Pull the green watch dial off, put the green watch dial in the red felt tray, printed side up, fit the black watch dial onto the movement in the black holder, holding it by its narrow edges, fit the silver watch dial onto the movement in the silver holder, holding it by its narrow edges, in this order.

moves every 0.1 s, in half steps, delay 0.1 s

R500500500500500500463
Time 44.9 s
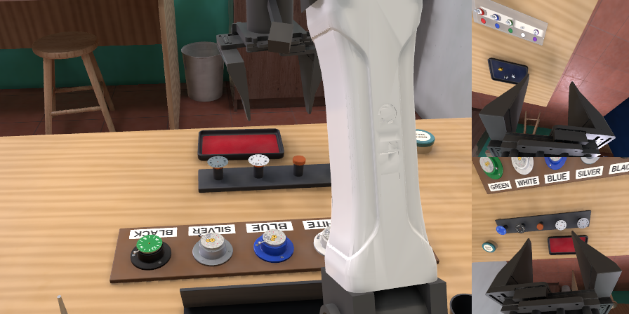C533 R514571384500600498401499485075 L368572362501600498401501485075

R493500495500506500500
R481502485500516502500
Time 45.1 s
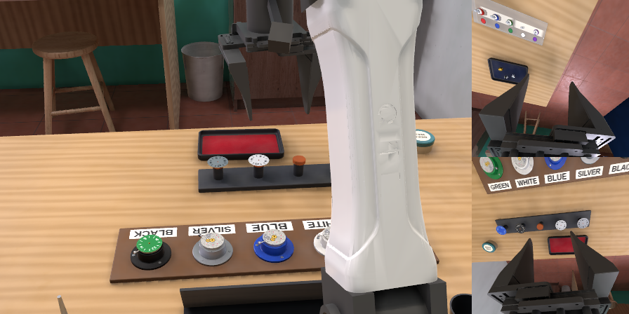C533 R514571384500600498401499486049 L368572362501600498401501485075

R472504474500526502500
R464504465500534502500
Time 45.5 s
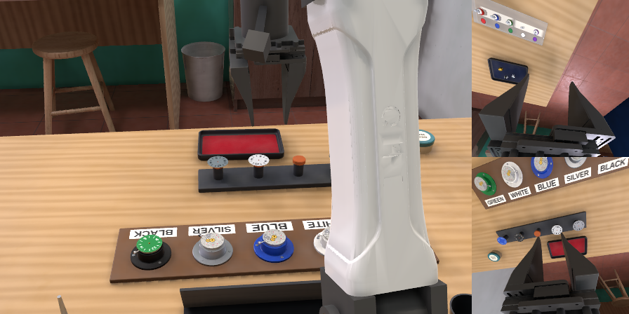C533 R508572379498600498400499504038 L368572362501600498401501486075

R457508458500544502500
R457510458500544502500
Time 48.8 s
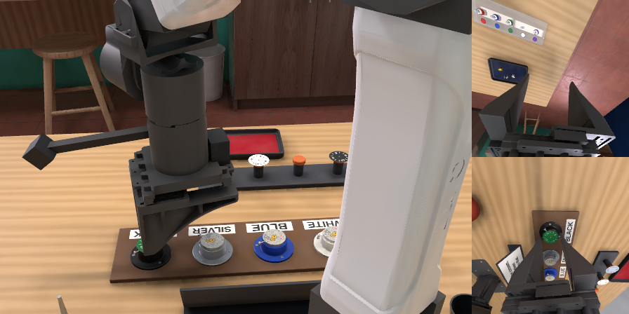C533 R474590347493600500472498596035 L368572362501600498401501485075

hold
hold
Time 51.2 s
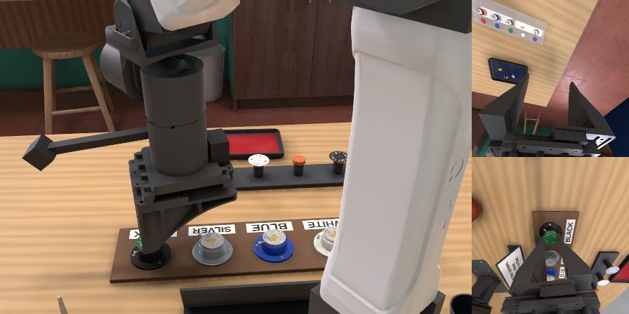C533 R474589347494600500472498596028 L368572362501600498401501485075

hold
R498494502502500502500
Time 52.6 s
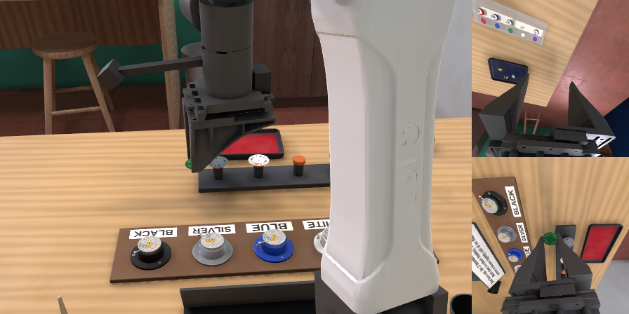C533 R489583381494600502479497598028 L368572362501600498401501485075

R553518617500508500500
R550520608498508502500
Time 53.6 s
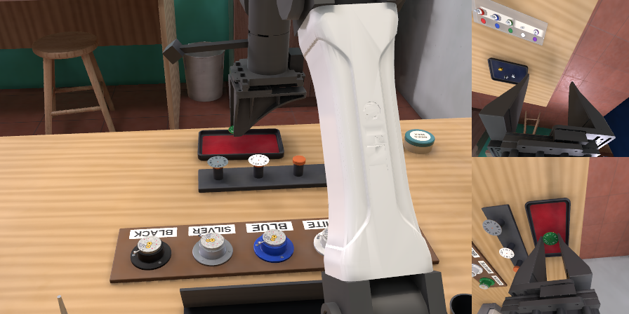C533 R501589409494600504486495599028 L368572362501600498401501485075

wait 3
R504514499498502500500
R506526499498502498500
R504534497
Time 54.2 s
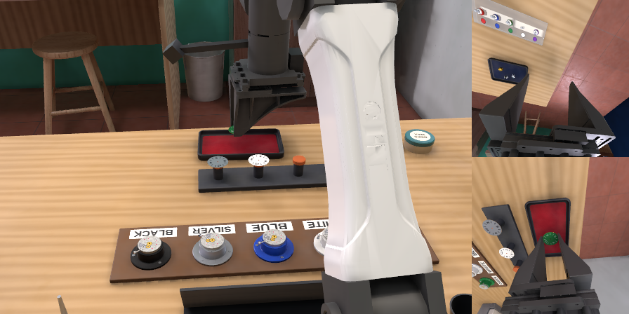C533 R501590409494600504486495599028 L368572362501600498401501485075

R504534497
R504530499
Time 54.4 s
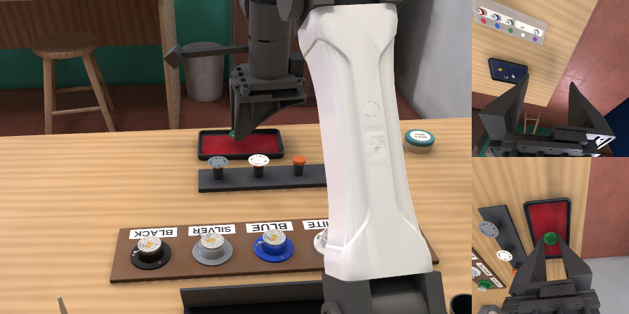C533 R502593409494600503486496599028 L368572362501600498401501486075

R502526498
R504520499
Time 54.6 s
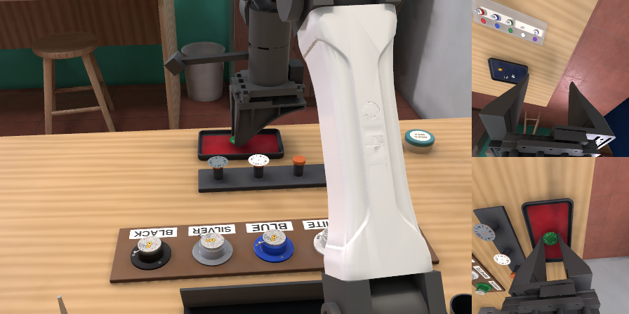C533 R501595409494600504486496599028 L368572362501600498401501485075

R504516497
hold
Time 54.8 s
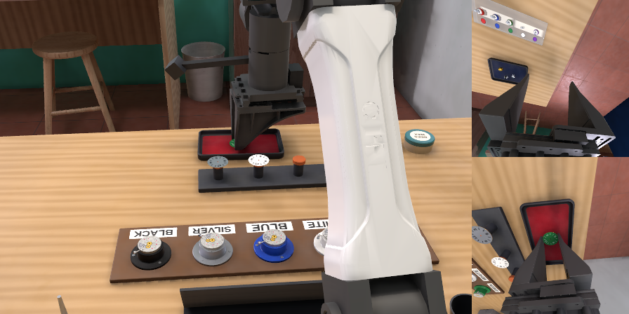C533 R502596409494600504486496599028 L368572362501600498401501485075

R502512500
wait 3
R502506500
R500502502500500500511
R502502502
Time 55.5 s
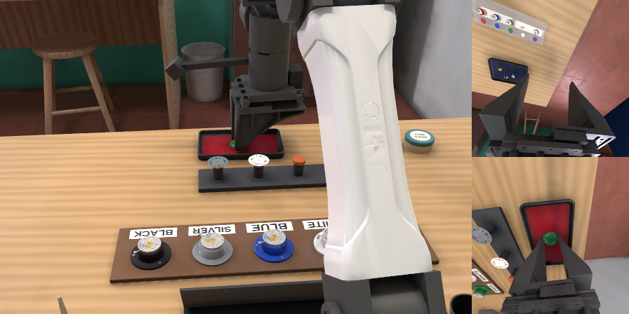C533 R501595409494600504486496599028 L368572362501600498401501485075

hold
hold
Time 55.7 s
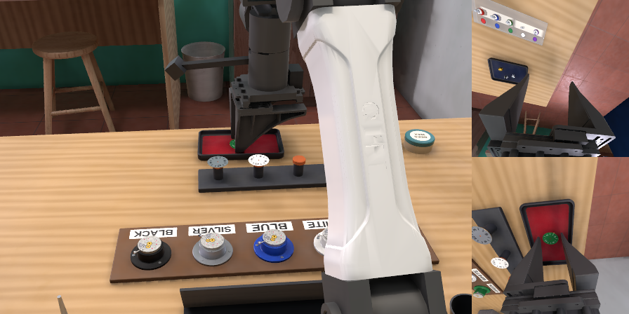C533 R501595409494600504486496599039 L368572362501600498401501485075

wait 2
R502488502
R504474501
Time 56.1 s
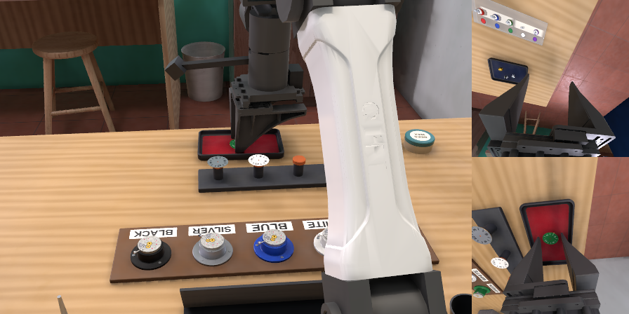C533 R501595409494600504486496599039 L368572362501600498401501485075

R514460496500504500500
R528452485500508500500
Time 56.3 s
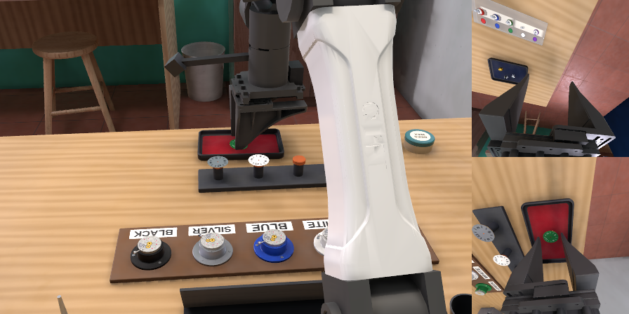C533 R502593408494600503487496599039 L368572362501600498401501485075

R554446471502512500500
R578444455502514500500
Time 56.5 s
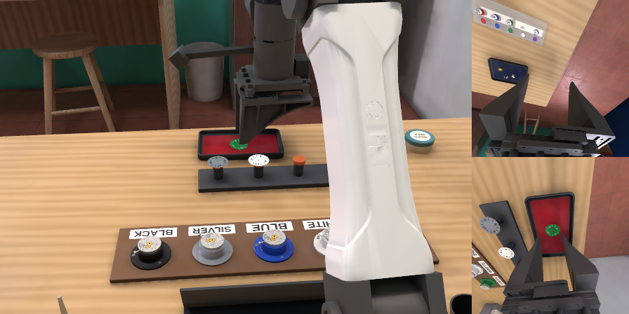C533 R506588407495600503490496599039 L368572362501600498401501485075

R596454442502516500500
R601466435502516500500
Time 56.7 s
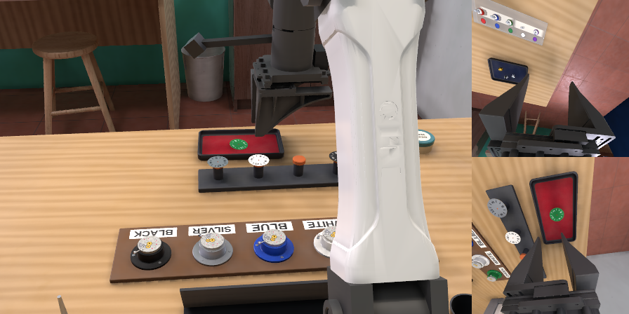C533 R514584402495600504494495600039 L368572362501600498401501485075

R599478436500516500500
R592486441500514498500
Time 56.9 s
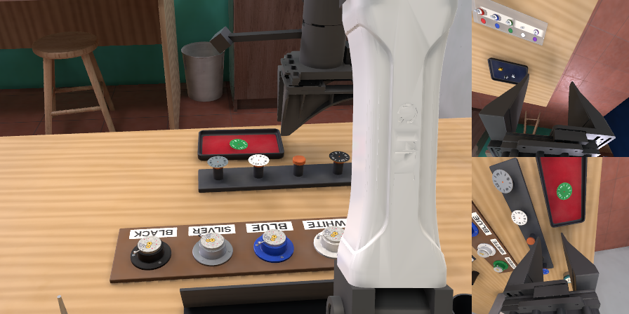C533 R522582397495600504499496600039 L368572362501600498401501486075

R582492453502512498500
R567498461502510500500
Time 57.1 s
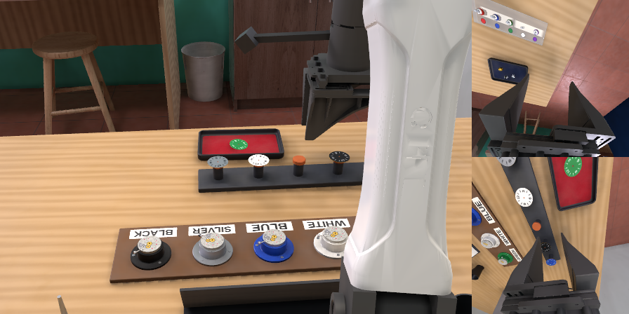C533 R530581392496600504503496600039 L368572362501600498401501485075

R548504472502508500500
R533508479500506500500
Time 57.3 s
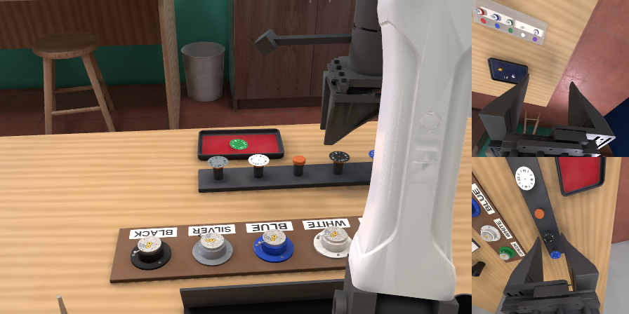C533 R535582390496600505505495600039 L368572362501600498401501485075

hold
hold
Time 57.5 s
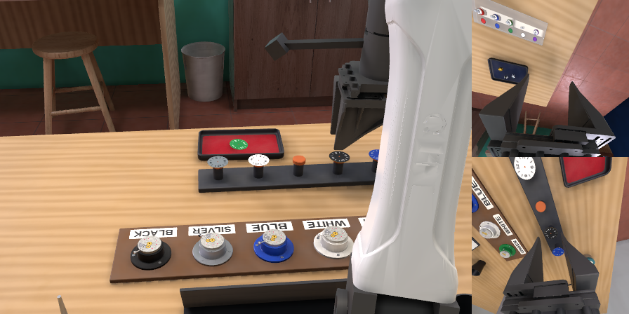C533 R536582388496600504507496600039 L368572362501600498401501485075

hold
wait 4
R506506501502500498500
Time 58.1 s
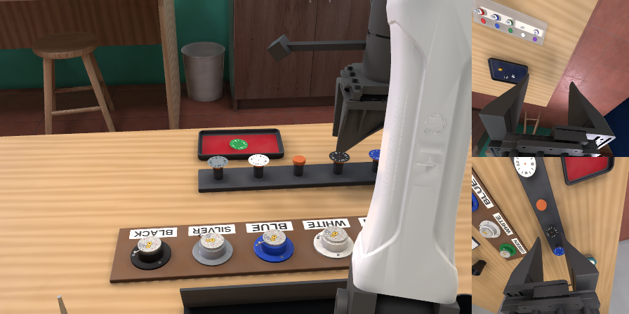C533 R536583388496600504507496600039 L368572362501600498401501485075

R508514501
R508522501
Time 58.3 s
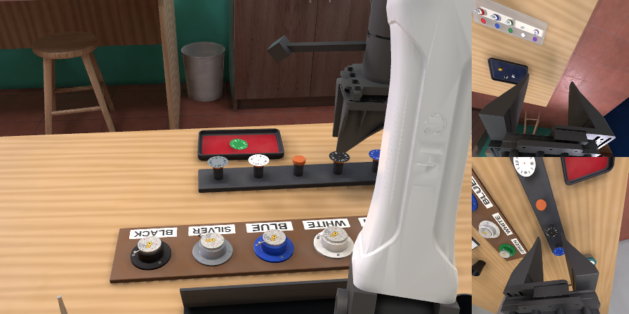C533 R537584388497600504507496600039 L368572362501600498401501485075

R506528501
R504530499
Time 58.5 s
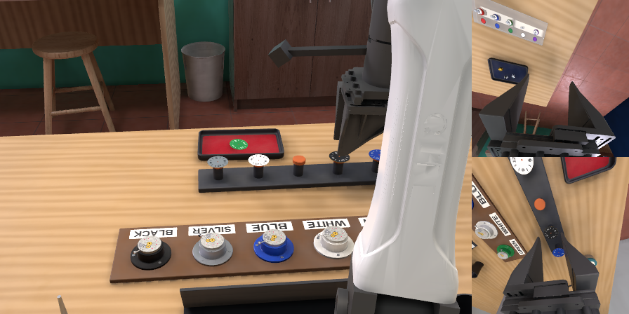C533 R537585389497600505507495600039 L368572362501600498401501485075

R502528498498500498497
R502520498
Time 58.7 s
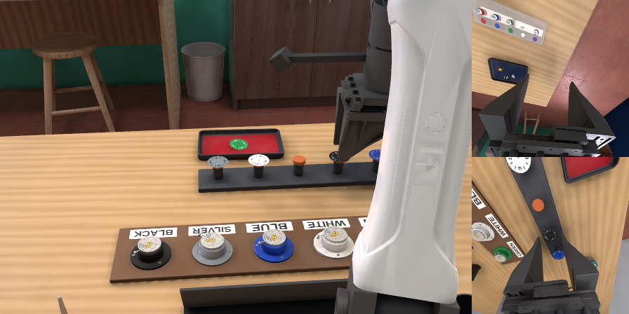C533 R537588389497600505506495600036 L368572362501600498401501485075

R504514499
hold
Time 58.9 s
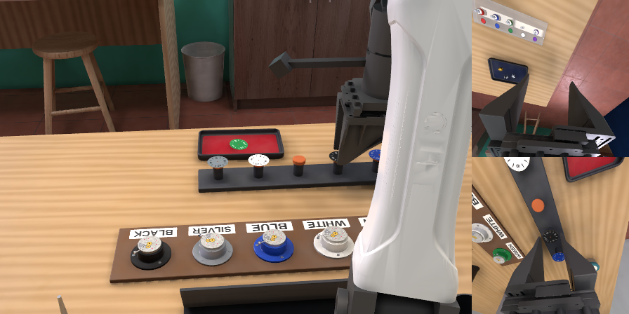C533 R537588389498600505506495600036 L368572362501600498401501486075

R502506498
hold
hold
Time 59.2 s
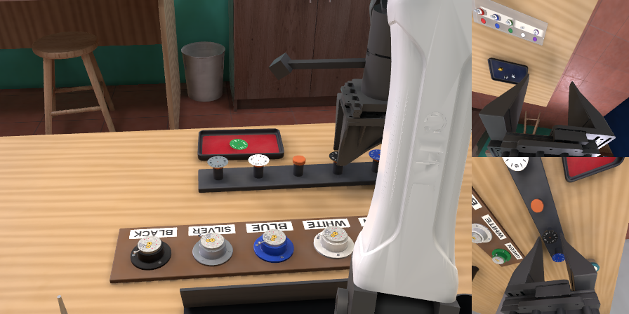C533 R537589389497600505507495600036 L368572362501600498401501485075

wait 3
R500502500500500500496
R500500500500500500493
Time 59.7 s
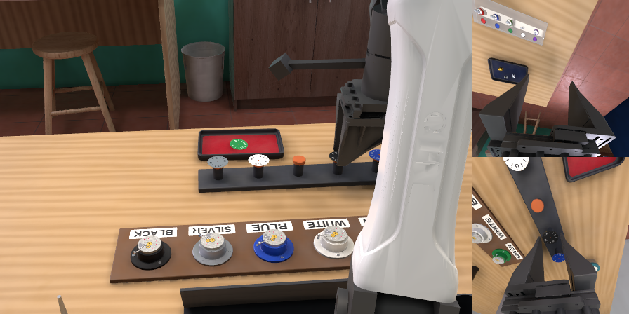C533 R537589389497600505506495600036 L368572362501600498401501485075

hold
R500502500500500500496
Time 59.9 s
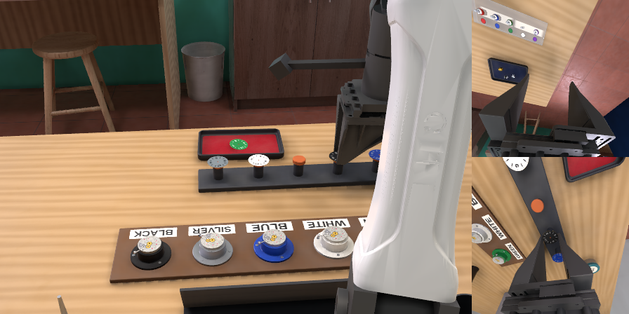C533 R537589389497600505506495600029 L368572362501600498401501485075

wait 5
R496490499
R489480496502496500500
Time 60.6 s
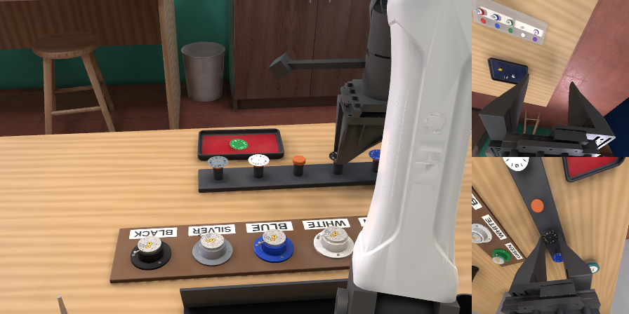C533 R537589389497600505506495600028 L368572362501600498401501485075

R473476484500494500500
R453476469500492502500
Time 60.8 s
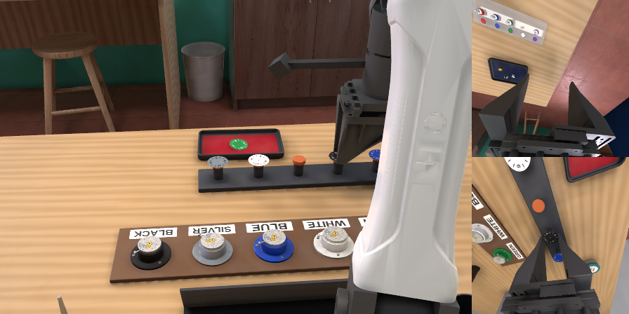C533 R536587388497600504506496600028 L368572362501600498401501485075

R423480449500488502500
R402486435500484502500
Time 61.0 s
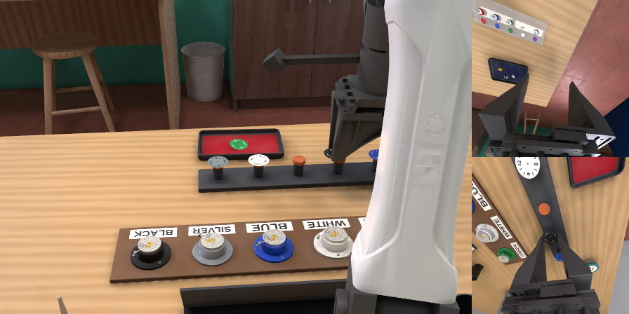C533 R532585385497600505503495600028 L368572362501600498401501485075

R389490425500482502500
R386492421500482502500
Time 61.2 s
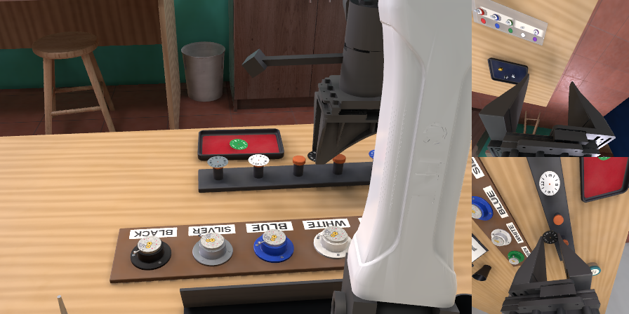C533 R523584380496600504498495600028 L368572362501600498401501485075

R384496421498482502500
R384498421498482502500
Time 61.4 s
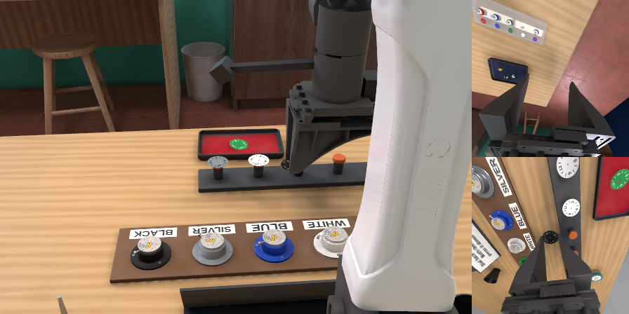C533 R513583373495600504493496600028 L368572362501600498401501485075

R386498421498480500500
R388498421498480500500
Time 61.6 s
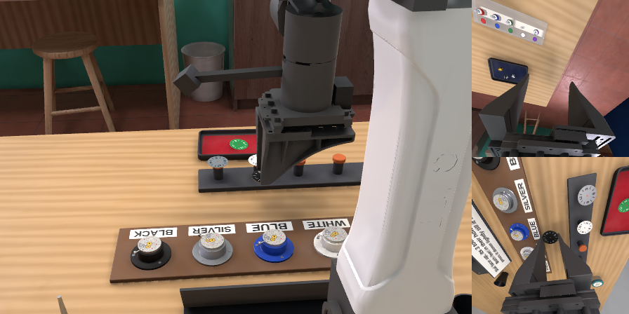C533 R503583367494600503487496599028 L368572362501600498401501485075

R397500425498482500500
R408504430498484500500
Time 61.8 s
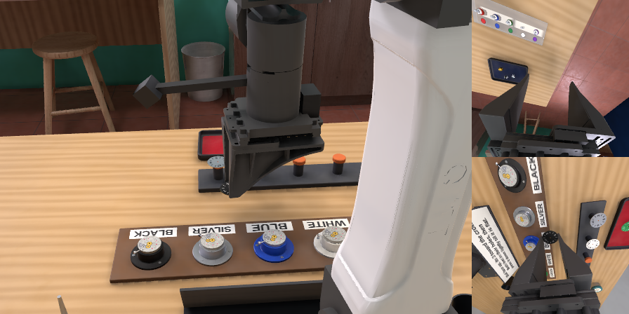C533 R493583360493600502481497598028 L368572362501600498401501485075

R425508439498486500500
R439510449498488500500
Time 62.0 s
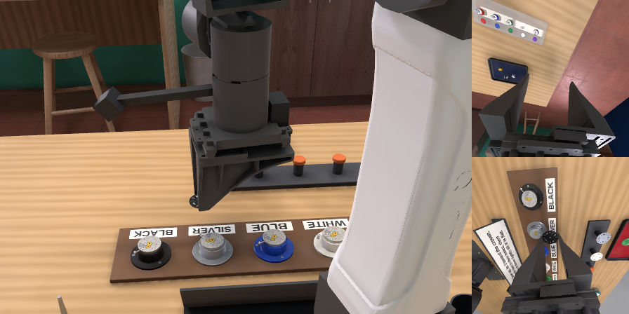C533 R485583354493600501477497597028 L368572362501600498401501485075

R456512463498492498500
R468510475498494500500
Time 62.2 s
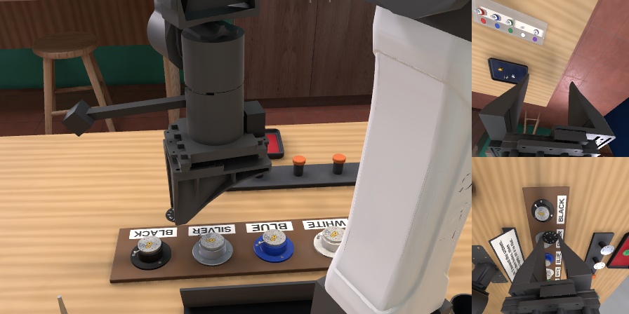C533 R480584349493600500473498596028 L368572362501600498401501485075

R482508487
hold
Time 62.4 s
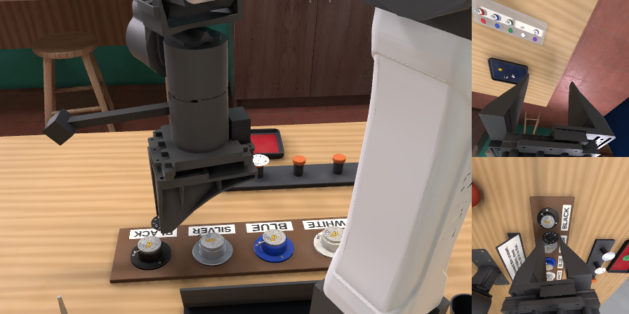C533 R478585348493600500472498596028 L368572362501600498401501486075

hold
hold
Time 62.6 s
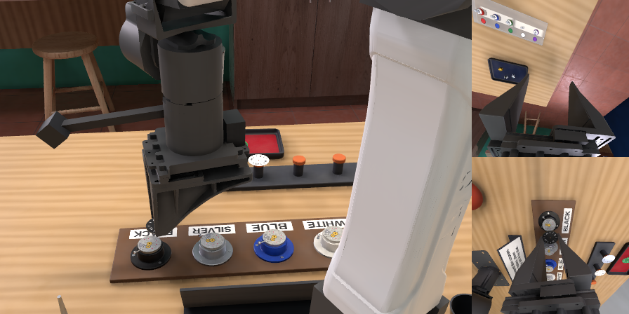C533 R477585348493600500472498596028 L368572362501600498401501485075

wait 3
R493508495500500498500
R487514494
R485518492
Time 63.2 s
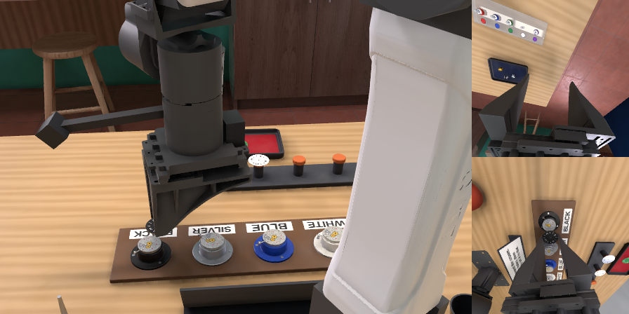C533 R476586348493600500472498596028 L368572362501600498401501485075

R487522494
R491520497
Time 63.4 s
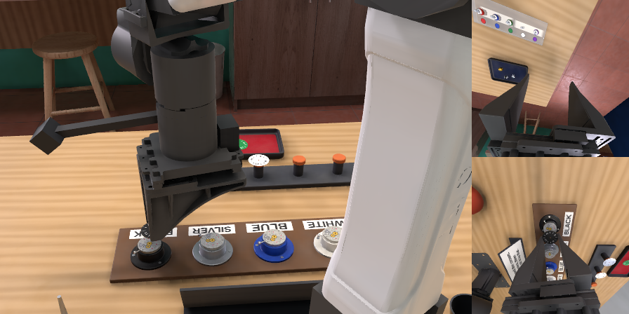C533 R475587347493600500472498596028 L368572362501600498401501485075

R496520499
R498516500
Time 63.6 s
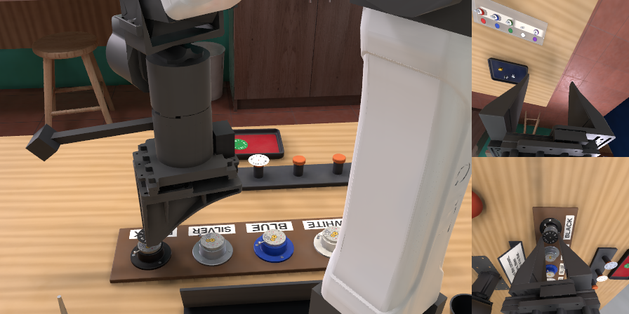C533 R475588347493600500472498596028 L368572362501600498401501485075

R500512498
hold
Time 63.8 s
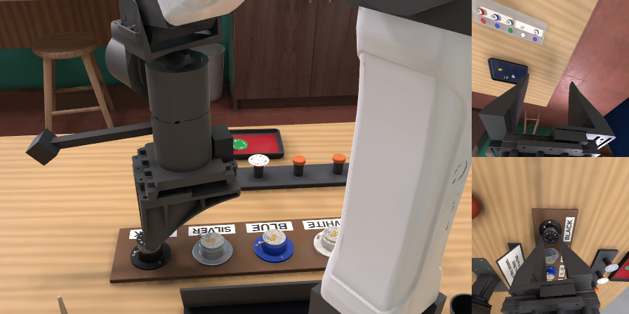C533 R474590347493600500472498596028 L368572362501600498401501485075

R502506498
hold
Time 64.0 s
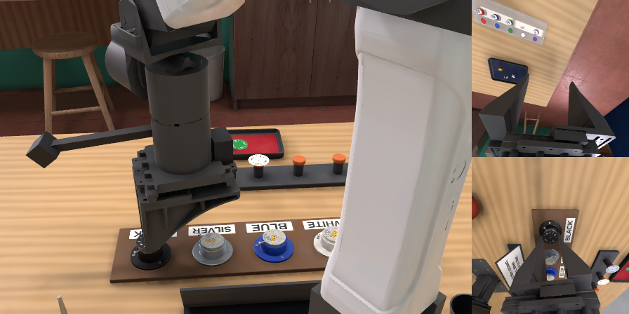C533 R474590347493600500472498596028 L368572362501600498401501485075

hold
hold
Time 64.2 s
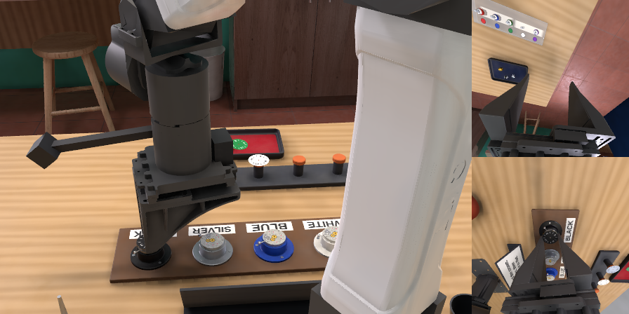C533 R474590347493600500472498596028 L368572362501600498401501485075

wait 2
R500504500
R498504502502498498500
R500506502
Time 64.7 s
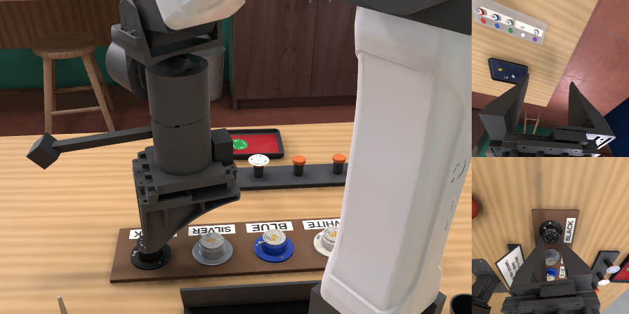C533 R474590347493600500472498596028 L368572362501600498401501485075

R502506500
R504508499500500500500
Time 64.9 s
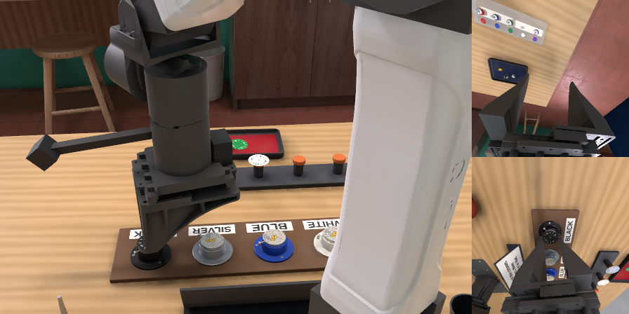C533 R474590347493600500472498596028 L368572362501600498401501485075

R506510499
hold
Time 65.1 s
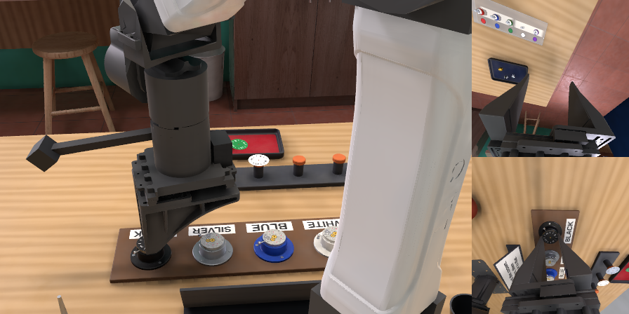C533 R475591347493600500472498596028 L368572362501600498401501485075

hold
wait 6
R504508497500500500511
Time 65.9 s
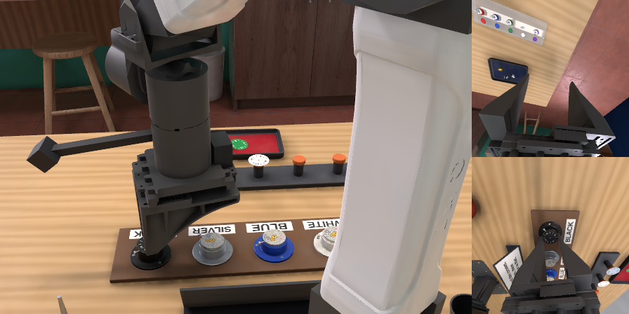C533 R475591347493600500472498596028 L368572362501600498401501485075

hold
R504506499
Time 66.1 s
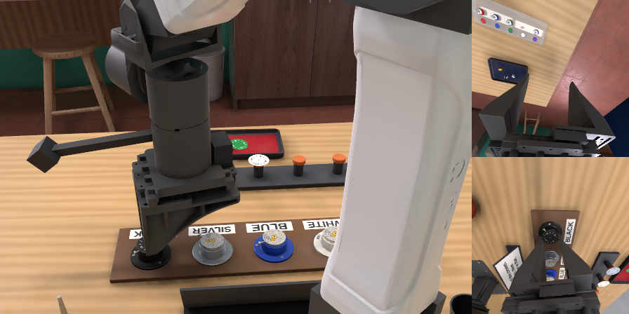C533 R475591347493600500472498596039 L368572362501600498401501485075

hold
hold
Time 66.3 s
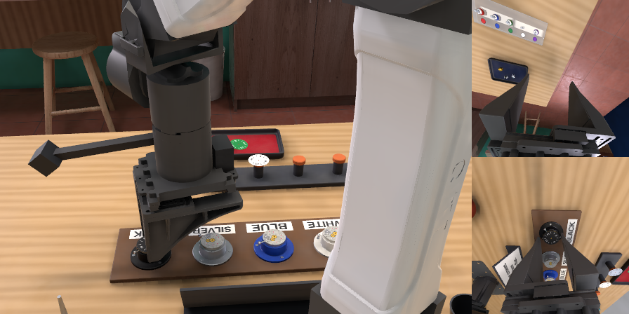C533 R475592347493600500472498596039 L368572362501600498401501485075

hold
R500490502
R503478506500496500500
R512468524502488500500
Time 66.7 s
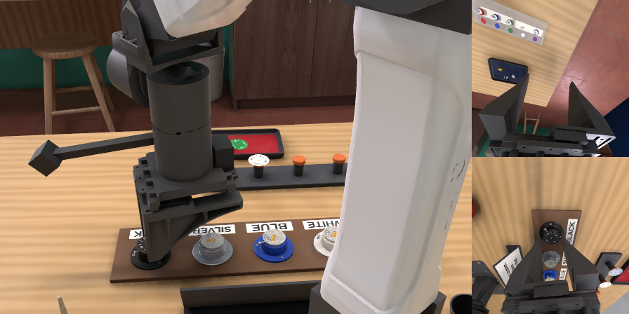C533 R475591347493600500471498596039 L368572362501600498401501485075

R522466549504476499500
R534468572504464499500
